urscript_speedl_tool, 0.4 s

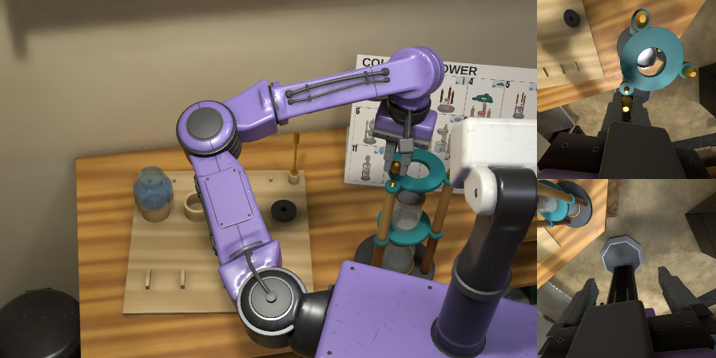R 444 969 778, 0 100 0, 96 0 -28, 94. L 246 1009 956, 0 100 0, 94 0 -33, 17. Base. Camera 1377, 2 74 67, 100 -2 0

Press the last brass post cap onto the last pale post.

speedl(in_tool([0.000, 0.000, 0.000, 0.00, 0.00, 0.00]), a=5) # right
rq_move(0) # right
speedl(in_tool([-0.001, 0.003, 0.048, 0.00, 0.00, 0.00]), a=5) # left
rq_move(235) # left
set_base([0.000, 0.000, 0.000])
